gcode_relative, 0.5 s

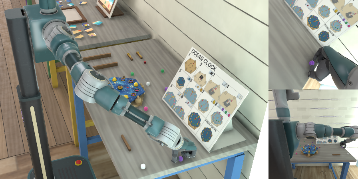R 411 -655 6, 0 -2 -100, 94 34 -1, 11, tips 18 28 106, 18 63 108, 6 44 74, -10 40 66, -21 39 60. Base. Camera -152 -1587 1049, 30 78 -55, 93 -36 0

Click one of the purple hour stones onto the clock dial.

G91 G1 X0.2 Y0.0 Z-1.7 A0.0 B0.0 C0.0 S0.0
M100 (thumb) 0.2 4.3 -1.0
M100 (index) 0.6 -5.1 -0.8
M100 (middle) 0.0 0.0 -1.1
M100 (ring) 0.0 0.5 -0.9
M100 (little) -0.2 -0.4 -1.3
